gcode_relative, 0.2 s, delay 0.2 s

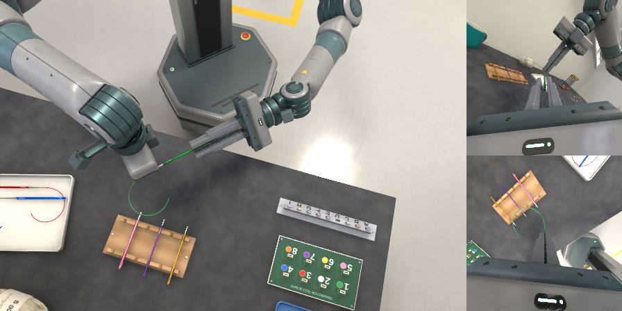R 638 -463 1018, 0 0 -100, -100 0 0, 2. L 639 -349 1007, 0 -100 0, -69 0 73, 14. Camera 947 -422 1775, -31 17 -94, 48 88 0

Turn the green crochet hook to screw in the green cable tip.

T1 G91 G1 X0.0 Y0.0 Z0.0 A0.0 B0.0 C0.0 S0.0
T2 G91 G1 X0.0 Y-0.5 Z0.3 A0.0 B0.0 C0.0 S0.0
